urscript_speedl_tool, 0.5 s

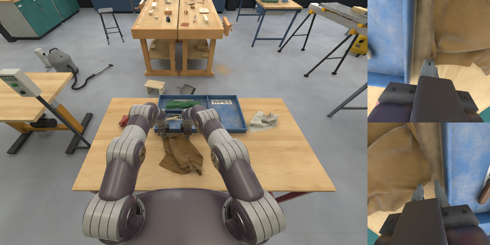R 25 842 542, 0 100 1, 0 -1 100, 30. L -137 849 540, 1 100 0, 0 0 -100, 2. Base. Head 0 52. Camera 1678, 0 79 61, 100 0 0

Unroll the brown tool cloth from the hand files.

speedl(in_tool([-0.036, -0.088, -0.085, 0.00, 0.00, 0.00]), a=5) # right
rq_move(173) # right
speedl(in_tool([0.000, 0.000, 0.000, 0.00, 0.00, 0.00]), a=5) # left
rq_move(255) # left
set_base([0.000, 0.000, 0.000])
set_head([0.00, 0.00])
